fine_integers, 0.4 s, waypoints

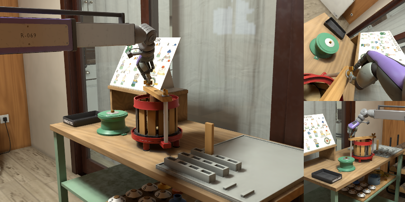R 824 269 249, 29 -8 -95, 23 97 -1, 0, tips 16 35 121, 16 64 122, 6 36 86, -9 31 77, -18 32 69. Base. Camera -13 -948 456, 56 80 -20, 82 -58 -2
82370,26871,24933,3243,28246,-674,0,1620,3505,12053,1561,6417,12247,637,3581,8568,-854,3118,7716,-1806,3215,6950,0,0,0

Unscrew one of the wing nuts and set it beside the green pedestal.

82435,26814,25045,-1407,28421,194,0,1631,4251,11896,1600,5686,12080,638,3277,7994,-847,2990,7148,-1564,3134,6290,0,-3,-1
